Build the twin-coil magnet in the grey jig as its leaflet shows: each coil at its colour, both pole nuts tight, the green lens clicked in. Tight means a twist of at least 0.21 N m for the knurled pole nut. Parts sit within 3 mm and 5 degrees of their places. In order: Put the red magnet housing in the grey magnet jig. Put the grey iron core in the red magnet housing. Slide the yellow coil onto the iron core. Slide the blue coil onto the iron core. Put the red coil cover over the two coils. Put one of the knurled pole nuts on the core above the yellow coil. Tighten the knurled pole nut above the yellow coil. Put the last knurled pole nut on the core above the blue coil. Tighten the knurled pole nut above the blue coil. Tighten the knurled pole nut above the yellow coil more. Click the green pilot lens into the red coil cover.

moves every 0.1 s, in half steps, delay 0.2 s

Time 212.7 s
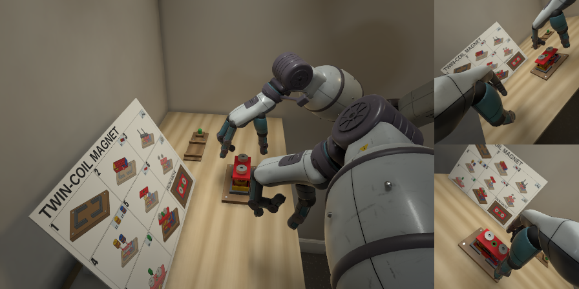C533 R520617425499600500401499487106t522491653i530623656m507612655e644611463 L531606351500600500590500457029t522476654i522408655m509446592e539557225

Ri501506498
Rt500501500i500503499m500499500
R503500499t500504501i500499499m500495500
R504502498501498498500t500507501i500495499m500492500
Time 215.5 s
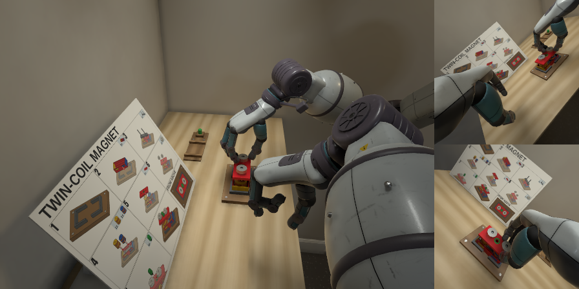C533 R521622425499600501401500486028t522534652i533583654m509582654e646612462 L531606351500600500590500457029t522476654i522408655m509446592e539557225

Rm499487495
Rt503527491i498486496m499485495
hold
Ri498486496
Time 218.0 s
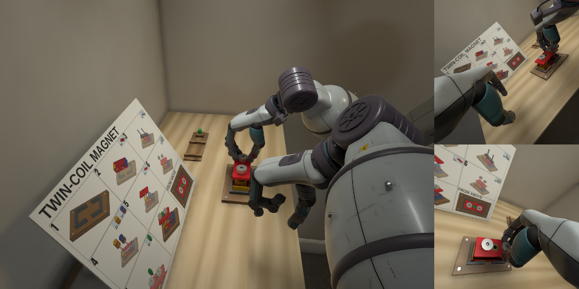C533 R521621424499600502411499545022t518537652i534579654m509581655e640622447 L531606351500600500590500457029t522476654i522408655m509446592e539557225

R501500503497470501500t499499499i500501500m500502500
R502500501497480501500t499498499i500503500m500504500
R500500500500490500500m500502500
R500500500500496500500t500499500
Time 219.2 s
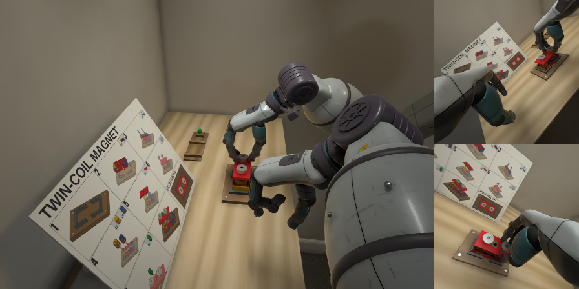C533 R521621425499600501403499523022t521536654i534579655m509579655e644619453 L531606351500600500590500457029t522476654i522408655m509446592e539557225

Rt502521493i498490497m499490496
Rt502523492i498489496m499489495
Rt502523492i498487496m499487495
Rt502522493
hold
R500500500500508500500m500488496
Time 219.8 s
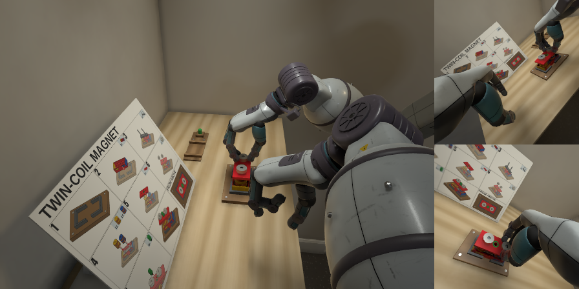C533 R521622425499600501403499523020t521538653i534578655m508579654e644619453 L531606351500600500590500457029t522476654i522408655m509446592e539557225

R500500500500520500500
R500500500500534500500
R498500499500546500500
R498500499500550500500t504524492m499487495
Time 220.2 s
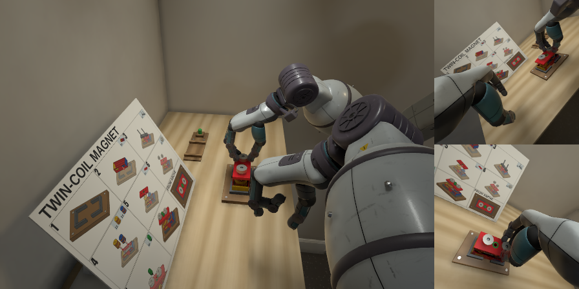C533 R521622425499600501407499536019t520538653i534578655m509579655e642621449 L531606351500600500590500457029t522476654i522408655m509446592e539557225

R498500499501550498500t506527491i498487496m499486494
R498500499501540498500t508530489i498486495m499484492
R500500500503528499500t510531488i497486495m499483492
R500500500503514499500t512531489m499482492
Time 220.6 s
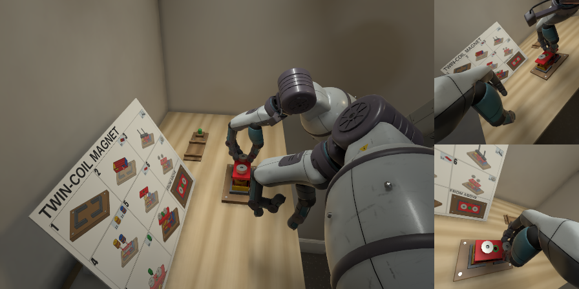C533 R520622424499600501424499565018t515539652i534576654m509579655e636625439 L531606351500600500590500457029t522476654i522408655m509446592e539557225

R500500500501506498500
hold
Rt514531488i497486495
R500500500500498500500t511524493i498490497m500487495
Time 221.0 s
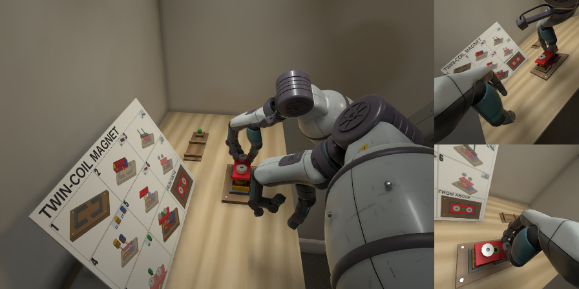C533 R520622424499600501428499569017t515539652i534576654m508579654e634625438 L531606351500600500590500457029t522476654i522408655m509446592e539557225

R502500501500486500500t504508498i499496499m500495498
R502500501500470500500t500499500i499500500m500501500
R502500501500446500500i499500500e536480557
R501500503500426500500t499500500i500501500m500501500
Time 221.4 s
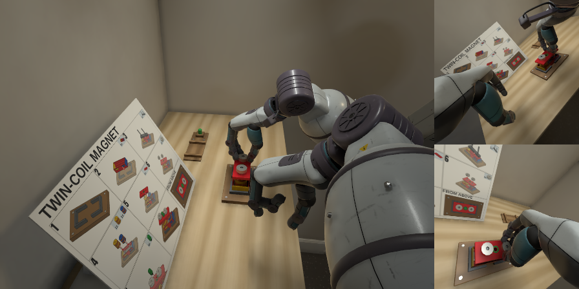C533 R521622424500600502420499561020t515538652i535577654m508580655e637624441 L531606351500600500590500457029t522476654i522408655m509446592e539557225

R501500503497414501500t499500500
R501500503497416501500t499498499i500502499m500503499
R501500503497432501500t502495500i499505500m500505500
R502498501496454502500t505495500i499506500m501504500
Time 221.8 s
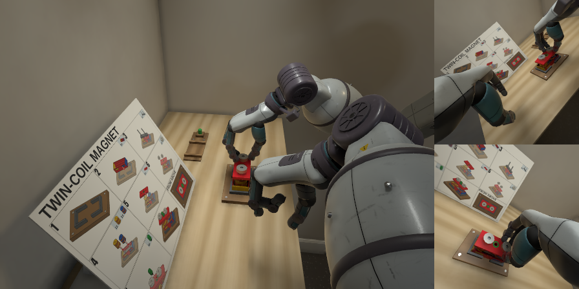C533 R521622425500600502400500508024t514536653i535579654m508581654e645616457 L531605351500600500590500457029t522476654i522408655m509446592e538558225

R500498500495476501500t505497501m501501500
Rt504500501i500501500
hold
R500500500500500500500t502501500
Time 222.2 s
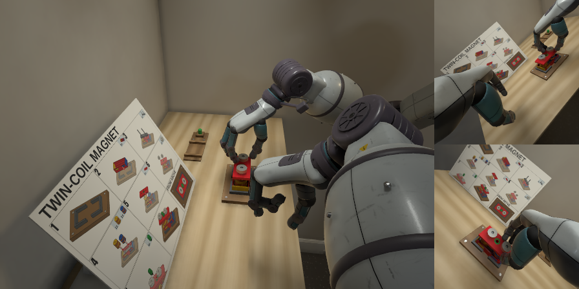C533 R521622425499600500401499486032t519531653i534585655m509584654e646612462 L531606351500600500590500457029t522476654i522408655m509446592e538558225

Rt501503500i500499500m500499500
Rt501506500i500495500m500495500
Ri500492500m500492500
Rt500505500i500495500m500494500
Rt500499500m500501500
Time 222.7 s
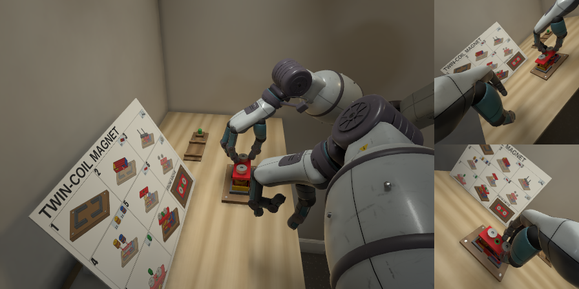C533 R521622425499600500401499486023t521536654i534580655m509580655e646612462 L531606351500600500590500457029t522476654i522408655m509446592e538558225

Rt501512497i499495499m500496498
Rt502525492i498490496m499490495
Rt503529490i498487496m499487495
Rt502522493i498490497m499490496
Rt502522493i498489497m500489496
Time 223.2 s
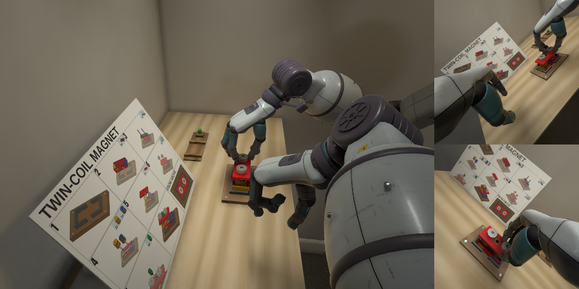C533 R521622425499600500401499486019t521539653i534578654m509579654e646612462 L531606351500600500590500457029t522476654i522408655m509446592e538558225

R500500500500502500500
R500500500500510500500
R500500500500518500500
R500500500500532500500
R500500500500546500500
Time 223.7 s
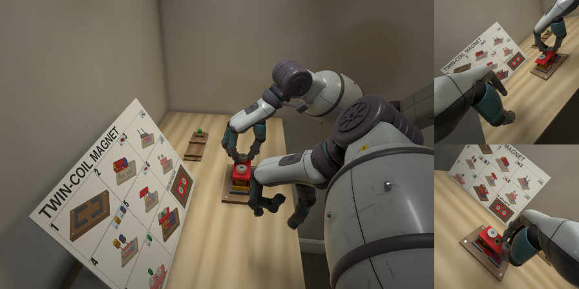C533 R521622425499600500400499491019t521539653i534578655m509579654e646614461 L531606351500600500590500457029t522476654i522408655m509446592e538558225

R499500497501552498500t505525492i498488496m499487495
R499500497503550499500t507528490i498487496m499485494
R498500499503540499500t510531488i497486495m499482492
R500500500503528499500t512531488i497487495
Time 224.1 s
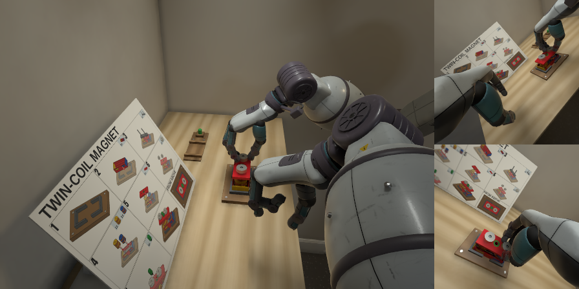C533 R521622424499600500403499523019t516539653i534576654m509580655e643619452 L531606351500600500590500457029t522476654i522408655m509446592e538558225

R500498500500516500500
Rt514531489
hold
Rt515532488
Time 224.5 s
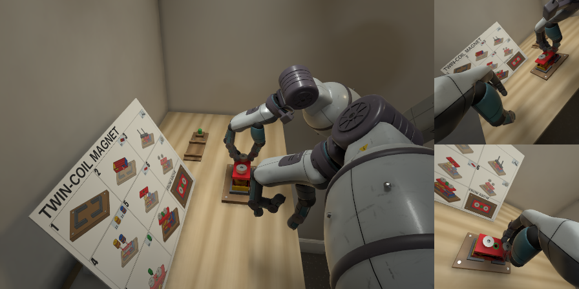C533 R521622424499600500408499539018t514539652i534575654m510580655e642621449 L531606351500600500590500457029t522476654i522408655m509446592e538558225

Rt512524493i498491497m498486495
Rt504508498i499497499m499495498
Rt499500500i500501500m501500500
Rt500499500m501501500
Ri500501500
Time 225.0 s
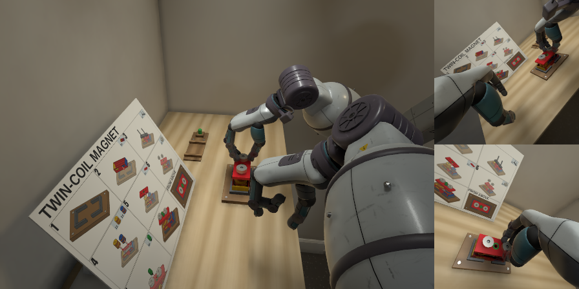C533 R521622424499600501408499539020t514538652i535576654m509581655e641621449 L531606351500600500590500457029t522476654i522408655m509446592e538558225

Rt501500500m500501500
Rt501498500i500502500m500503500
Rt503493500i499507500m499507499
Rt506492500i499509500m499506499
Rt505496500i499506500m499502500
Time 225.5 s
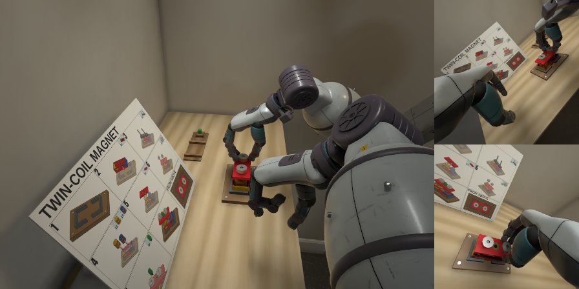C533 R521621424499600501408499539028t515534653i535580654m510585655e641621449 L531606351500600500590500457029t522476654i522408655m509446592e538558225

R500500500501496498500t504499500m499498500
R500500500501480498500t502501500i500499500m500497500
R500500500500466500500
R501500503499466502500
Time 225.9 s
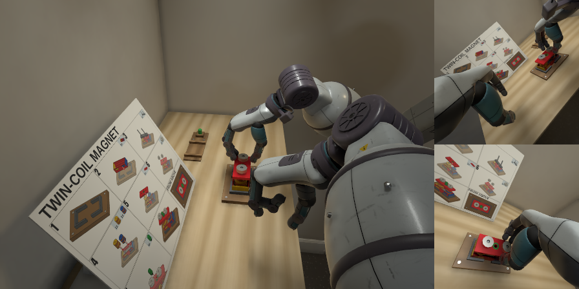C533 R521622424500600501406499534036t520530653i534586654m509587654e642620450 L531606351500600500590500457029t522476654i522408655m509446592e538558225

R501498503499474502500
R502490501500482500500
R499482497498486499500
R499478495498480499500
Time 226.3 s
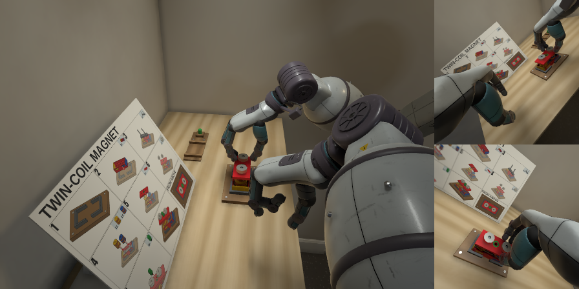C533 R521621425499600501401499515034t521530653i534585654m509586654e644617456 L531606351500600500590500457029t522476654i522408655m509446592e538558225

R497480489500470500500
R497488482499462502500
R497498475497454501500
R495500469498450499500
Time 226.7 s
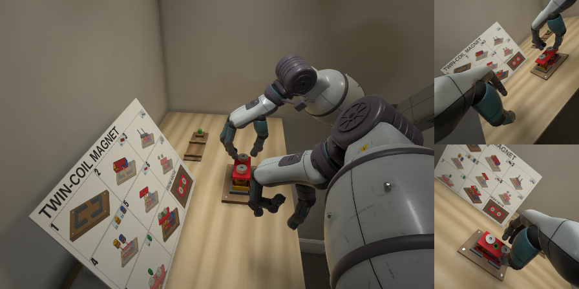C533 R520617422499600501400499494034t521530653i534585654m509586654e642614460 L531606351500600500590500457029t522476654i522408655m509446592e538558225

R495500466500448500500
R495500466498448499500
R495502469498450499500
R496508476497458501500
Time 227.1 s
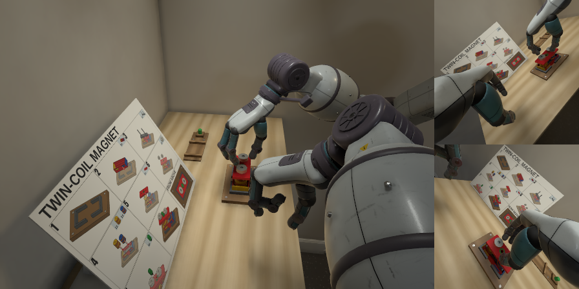C533 R520617415500600501409500458034t521530653i534585654m509586654e639609464 L531606351500600500590500457029t522476654i522408655m509446592e538558225

R499516483497464501500
R501522491498474499500
R499522497498484499500
hold
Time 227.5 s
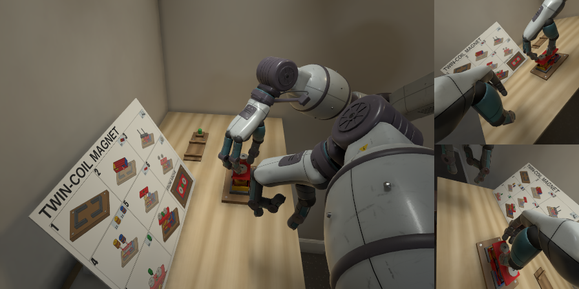C533 R519620412499600500423500436034t521530653i534585654m509586654e636607465 L531606351500600500590500457029t522476654i522408655m509446592e538558225

R500506500
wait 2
Rm500499500
Rt501504500i500496500m500495500
Rt501507500i500493500m500492500
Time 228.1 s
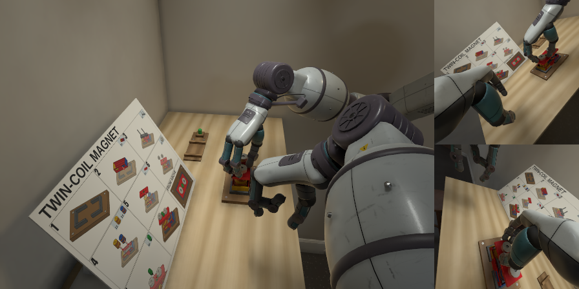C533 R519622411500600499425499434034t521530653i534585654m509586654e636607465 L531606351500600500590500457029t522476654i522408655m509446592e538558225

Rt500510500i500490500m500490500
Rt500509500i500496500m499500500
Rt500498500i499500500m499499499
Rt501509497i499496498m499493497
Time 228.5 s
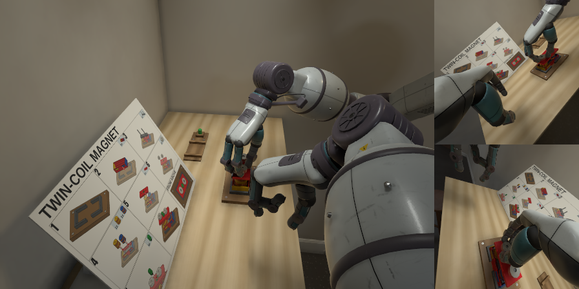C533 R519622411500600499425499434022t521537654i534578655m509581655e636607465 L531606351500600500590500457029t522476654i522408655m509446592e538558225

Rt502521493i498489496m499486495
Rt503523492i498488496
Rt502522493i498490497
Rt503524492i498489497m500487495
R500498500500508500500t503527491i498487496m500485494
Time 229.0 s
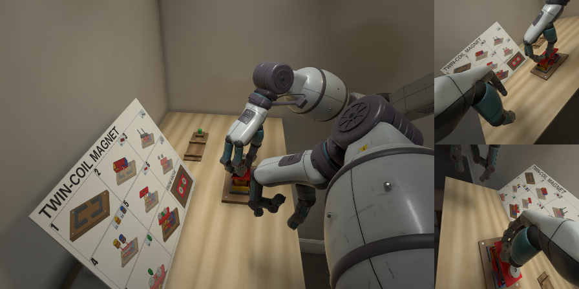C533 R519622411500600499425499434019t521538652i533577654m508579654e636607465 L531606351500600500590500457029t522476654i522408655m509446592e538558225

R500500500500518500500t503528490i498486496
R500500500500534500500i498486495
R502500501502548501500
R503500499502558501500
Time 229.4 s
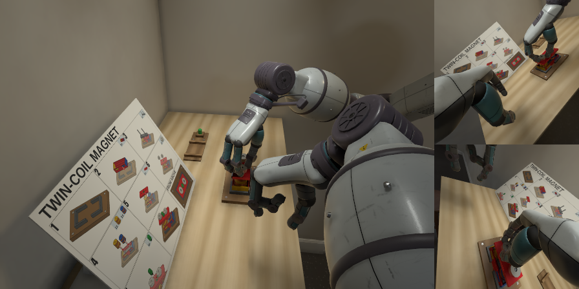C533 R519622411500600499420499440019t521538652i534577654m509579654e638609464 L531606351500600500590500457029t522476654i522408655m509446592e538558225

R501500498502562501500e511538458
R500498500500560500500
R500498500500554500500
R500500500503542499500
